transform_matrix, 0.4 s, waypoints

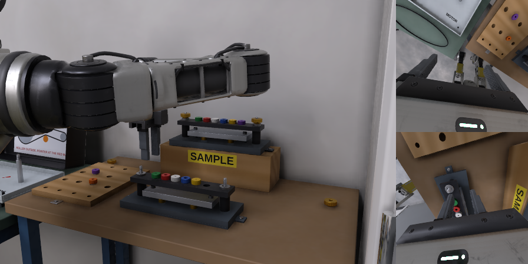R 401 -228 105, 0 -1 -100, 94 -34 0, 38. L 367 168 244, 0 0 -100, 0 -100 0, 110. Base. Camera -471 -427 347, 97 9 -21, 9 -100 0
right matrix: 0.338 0.941 -0.001 0.401 0.941 -0.338 -0.008 -0.228 -0.008 0.002 -1.000 0.105; gripper: 0.038
left matrix: 1.000 0.001 0.001 0.367 0.001 -1.000 0.000 0.168 0.001 0.000 -1.000 0.244; gripper: 0.110
base: 0.000 0.000 0.000

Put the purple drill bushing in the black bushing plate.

right matrix: 0.338 0.941 0.005 0.481 0.941 -0.338 -0.002 -0.101 0.000 0.005 -1.000 0.078
left matrix: 1.000 0.001 0.001 0.367 0.001 -1.000 -0.001 0.168 0.001 0.001 -1.000 0.244
